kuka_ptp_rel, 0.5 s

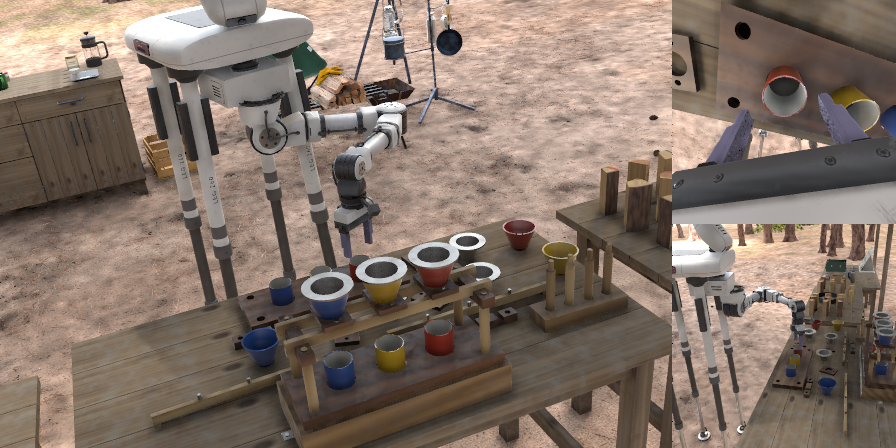R joints -73 86 92 131 -86 -91 -76, 595 46 117, -1 -1 -100, 31 -95 0, 76. Torso joints 660. Base. Camera 2022 -781 1010, -79 43 -45, 52 84 -12

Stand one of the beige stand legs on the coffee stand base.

PTP_REL {A1 -0.01, A2 -0.02, A3 0.02, A4 -0.05, A5 0.01, A6 0.01, A7 0.06}
SET_base({forward 11.9, left 30.0, turn_left 0.00})
